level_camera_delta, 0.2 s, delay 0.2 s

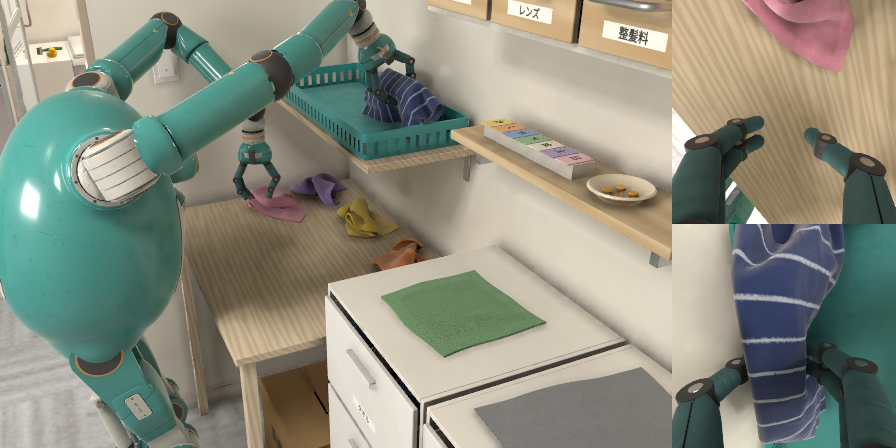R 136 436 1603, 49 85 20, -79 52 -33, 45, tips 0 -37 146, 12 25 146, -12 25 147. L -230 744 1745, 0 100 -1, 99 0 -11, 44, tips 0 31 146, 12 -30 147, -12 -30 147. Base. Camera 868, -1 43 90, 100 3 0

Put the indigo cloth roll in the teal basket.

R500501500500500499485t500513498i500491498m500490497 L500500500500500500501t500500500i500500500m500500500 B500500500
